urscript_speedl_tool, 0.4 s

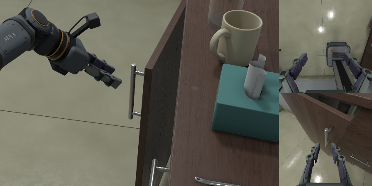R -31 643 822, 69 67 28, 37 0 -93, 36. L -717 523 817, 0 100 0, 99 0 -13, 106. Camera 1366, 4 64 76, 100 -6 0

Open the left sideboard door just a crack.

speedl(in_tool([0.001, -0.002, -0.087, -0.01, -0.01, -0.01]), a=5) # right
rq_move(14) # right
speedl(in_tool([0.000, 0.000, 0.000, 0.00, 0.00, 0.00]), a=5) # left
rq_move(0) # left
